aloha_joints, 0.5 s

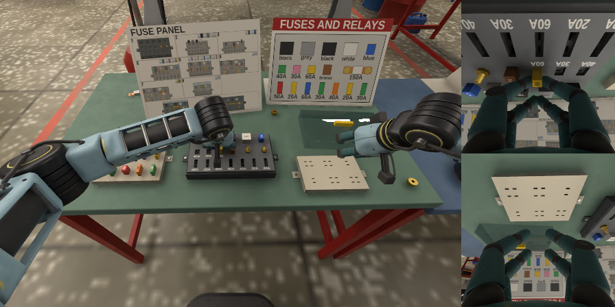R joints 86 85 -88 131 -114 68 140, 468 -306 134, 50 1 -86, -1 100 0, 21, tips 18 -19 131, 19 19 131, -19 18 131, -19 -19 131. L joints 67 22 -77 96 -138 86 161, 552 32 65, 49 0 -87, -1 100 0, 7, tips 18 10 129, 19 -13 130, -19 -5 130, -19 4 130. Torso joints 697. Base. Head 0 52. Camera 128 -2 541, 62 0 -78, 0 -100 0
[1.171, 0.377, -1.349, 1.669, -2.417, 1.493, 2.806, 0.06, 0.018, 0.010, 0.129, 0.019, -0.013, 0.130, -0.019, -0.005, 0.130, -0.019, 0.004, 0.130, 1.499, 1.476, -1.533, 2.281, -1.994, 1.190, 2.445, 0.19, 0.018, -0.019, 0.131, 0.019, 0.019, 0.131, -0.019, 0.018, 0.131, -0.019, -0.019, 0.131, 0.697, 0.000, 0.000, 0.000, -0.001, 0.899]

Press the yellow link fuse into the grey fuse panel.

[1.151, 0.374, -1.363, 1.652, -2.435, 1.467, 2.807, 0.00, 0.019, -0.014, 0.115, 0.019, 0.026, 0.102, -0.019, 0.031, 0.099, -0.019, -0.034, 0.098, 1.499, 1.471, -1.532, 2.276, -1.993, 1.191, 2.444, 0.19, 0.018, -0.018, 0.131, 0.019, 0.018, 0.131, -0.019, 0.018, 0.131, -0.019, -0.019, 0.131, 0.697, 0.000, 0.000, 0.000, -0.001, 0.899]
